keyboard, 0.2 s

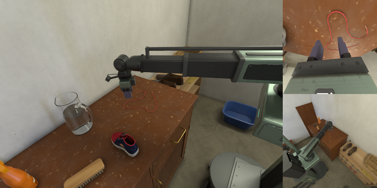R -119 446 598, 1 100 0, 2 0 100, 44. Camera 724, -6 61 79, 99 10 0

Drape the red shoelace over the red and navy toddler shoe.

> f10
